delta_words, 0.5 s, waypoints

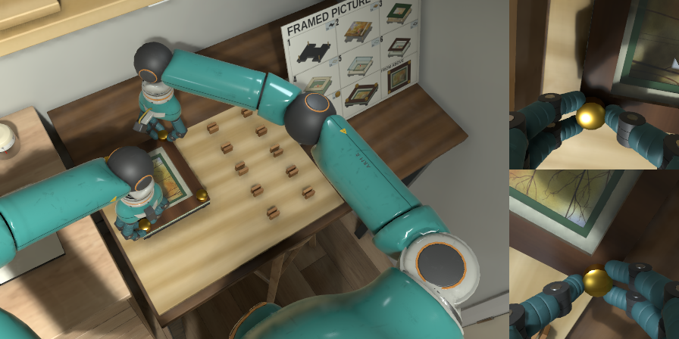R -121 857 554, 0 100 0, -92 0 40, 14, tips 0 -16 145, 12 17 146, -12 15 146. L -138 858 336, -2 100 1, 76 1 65, 14, tips 0 16 145, 12 -15 146, -12 -16 146. Base. Camera 1728, 9 87 48, 100 -10 0

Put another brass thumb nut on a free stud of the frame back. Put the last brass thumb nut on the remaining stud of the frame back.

R left 1 near 1 cw 68 close 14t500511496i500489496m500493498 L down 1 near 5 tipnear 1 cw 68 close 14t500490496i500507498m500509497
